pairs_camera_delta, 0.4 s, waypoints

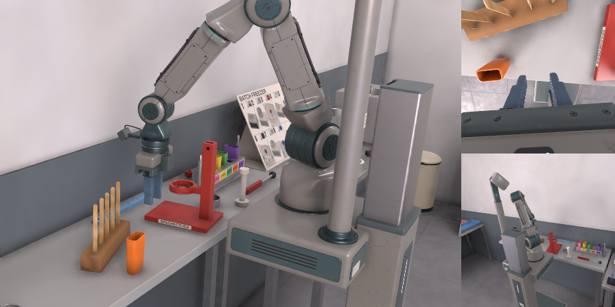R -190 105 1470, -8 95 31, 33 -27 91, 35. Base. Camera 701, 7 -95 -30

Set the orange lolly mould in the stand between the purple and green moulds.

position x=-28 y=+40 z=-79 rotation rx=-0.6 ry=-1.2 rz=-0.4 | base forward=+0 left=+0 turn_left=+0.0
